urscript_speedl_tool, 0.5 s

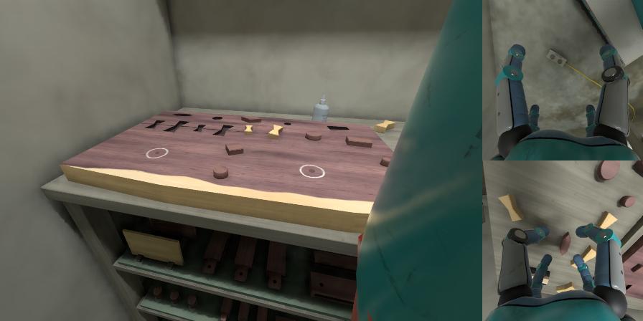R 522 136 326, 0 100 -1, -79 1 61, 56, tips 0 -35 123, 35 0 123, 0 35 123, -35 0 123. L -205 662 -405, 0 100 0, 62 0 79, 126, tips 0 73 123, 73 0 123, 0 -73 123, -73 0 123. Base. Head -52 30. Camera 1040, 0 50 86, 100 0 0

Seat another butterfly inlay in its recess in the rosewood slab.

speedl(in_tool([-0.085, -0.180, 0.027, 0.00, -0.01, -0.46]), a=5) # right
rq_move(142) # right
set_thumb([0.000, 0.000, 0.000]) # right
set_index([0.000, 0.000, 0.000]) # right
set_middle([0.000, 0.000, 0.000]) # right
set_ring([0.000, 0.000, 0.000]) # right
speedl(in_tool([0.000, 0.000, 0.000, 0.00, 0.00, 0.00]), a=5) # left
rq_move(0) # left
set_thumb([0.000, 0.000, 0.000]) # left
set_index([0.000, 0.000, 0.000]) # left
set_middle([0.000, 0.000, 0.000]) # left
set_ring([0.000, 0.000, 0.000]) # left
set_base([0.000, 0.000, 0.000])
set_head([0.00, 0.00])
